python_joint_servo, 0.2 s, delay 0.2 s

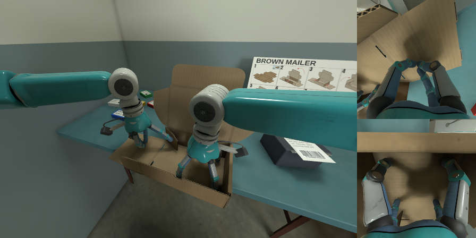R joints 60 4 -76 70 58 -81 -56, 381 47 793, 0 1 -100, -70 71 0, 121, tips 0 -68 122, 69 0 122, 0 67 123, -67 0 123. L joints 31 46 -48 104 55 -85 -22, 399 253 807, 2 -8 -100, -30 95 -8, 93, tips 0 10 123, 10 0 123, 0 -96 108, -10 0 123. Torso joints 507. Base. Head 21 35. Camera 158 31 1119, 77 29 -57, 35 -94 0
right.servo_j([1.050, 0.062, -1.332, 1.230, 1.020, -1.409, -0.984])
right.gripper.move(0.121)
right.move_thumb(0.000, -0.068, 0.122)
right.move_index(0.069, 0.000, 0.122)
right.move_middle(0.000, 0.067, 0.123)
right.move_ring(-0.067, 0.000, 0.123)
left.servo_j([0.547, 0.809, -0.837, 1.809, 0.964, -1.476, -0.385])
left.gripper.move(0.093)
left.move_thumb(0.000, 0.010, 0.123)
left.move_index(0.010, 0.000, 0.123)
left.move_middle(0.000, -0.096, 0.108)
left.move_ring(-0.010, 0.000, 0.123)
torso.move(0.507)
base.move(0.000, 0.000, 0.000)
head.move(0.361, 0.603)

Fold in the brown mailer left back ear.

right.servo_j([1.037, 0.059, -1.342, 1.217, 1.009, -1.387, -0.988])
right.gripper.move(0.106)
right.move_thumb(0.000, -0.062, 0.124)
right.move_index(0.060, 0.000, 0.126)
right.move_middle(0.000, 0.067, 0.124)
left.servo_j([0.448, 0.917, -0.804, 1.891, 0.988, -1.417, -0.414])
left.move_middle(0.000, -0.099, 0.105)
head.move(0.360, 0.604)
